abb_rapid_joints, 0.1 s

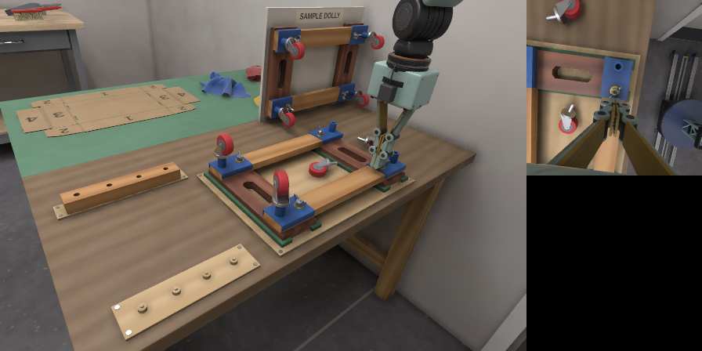R joints 23 47 105 0 29 -113, 737 -303 890, 0 0 -100, -100 1 0, 0. Torso joints 180. Base. Camera 358 417 1297, 64 -55 -54, -62 -78 7
MoveAbsJ [23.2,46.9,104.5,-0.1,28.7,-112.5], vmax, fine, tool0;
g_MoveTo 0.0;
Set_torso [180.0];
Set_base [0.0,0.0,0.0];

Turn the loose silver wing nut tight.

MoveAbsJ [23.2,47.2,103.8,0.2,29.1,-112.8], vmax, fine, tool0;
Set_base [-0.1,0.0,0.0];
